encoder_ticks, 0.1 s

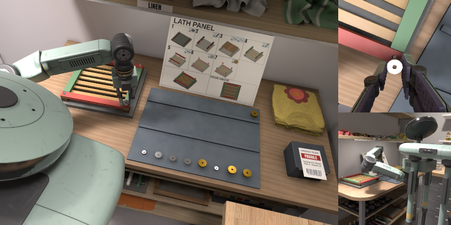R joints -63 108 64 120 61 102 -93, 590 -14 892, 0 0 -100, 48 -87 0, 22. Torso joints 503. Base. Camera -45 -306 1682, 62 12 -77, 28 -96 8
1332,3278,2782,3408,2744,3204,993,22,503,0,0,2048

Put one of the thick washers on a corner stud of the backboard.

1332,3277,2786,3402,2750,3205,1001,14,503,0,0,2048
